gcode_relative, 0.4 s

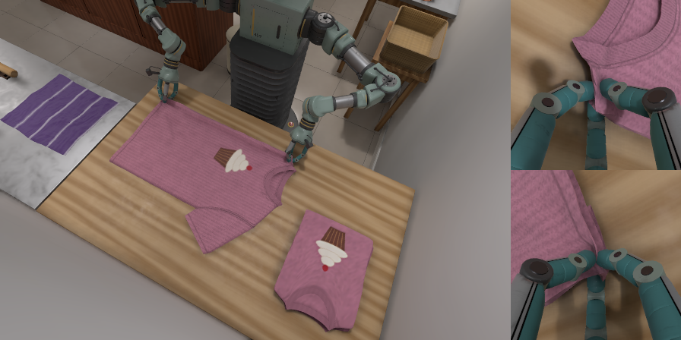R 501 -316 25, 57 -3 -82, -73 -47 -50, 3, tips 0 -9 146, 7 4 147, -10 6 146. L 532 318 26, 57 -3 -82, 69 -53 50, 4, tips 0 12 146, 5 -4 147, -10 -5 146. Base. Camera 1128 345 1003, -44 -13 -89, -41 91 7

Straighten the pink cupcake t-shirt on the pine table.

T1 G91 G1 X1.4 Y-0.7 Z0.1 A0.0 B0.0 C0.0 S13.4
T1 M100 (thumb) 0.0 -9.9 5.6
T1 M100 (index) 11.2 6.3 9.1
T1 M100 (middle) -9.2 5.6 8.0
T2 G91 G1 X0.0 Y0.0 Z0.0 A0.0 B0.0 C0.0 S15.5
T2 M100 (thumb) 0.0 9.2 5.3
T2 M100 (index) 11.6 -7.0 10.4
T2 M100 (middle) -9.4 -5.9 8.9
